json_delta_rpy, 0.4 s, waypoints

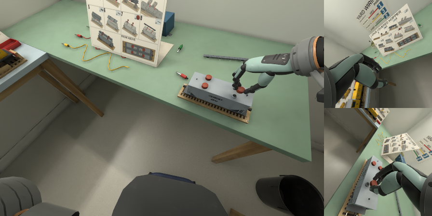R 470 -145 927, 1 1 -100, 55 84 1, 13, tips 12 24 105, 18 50 106, 3 48 105. L 375 433 1147, 0 0 -100, -98 -20 0, 29, tips 13 -18 105, 18 -60 106, 4 -60 106. Base. Camera 228 17 1199, 47 14 -87, 18 -98 -6

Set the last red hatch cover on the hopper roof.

{"right": {"position": {"x": -2.5, "y": 3.3, "z": -12.9}, "rotation": {"roll": 0.5, "pitch": 0.6, "yaw": 0.7}, "grip": 0.00, "thumb": {"thumb_x": 1.2, "thumb_y": 9.4, "thumb_z": -2.4}, "index": {"index_x": -0.4, "index_y": -6.0, "index_z": -1.9}, "middle": {"middle_x": 0.2, "middle_y": -1.5, "middle_z": -1.2}}, "left": {"position": {"x": -0.1, "y": -0.5, "z": 0.2}, "grip": 0.37, "thumb": {"thumb_x": -0.1, "thumb_y": 0.0, "thumb_z": 0.0}}}
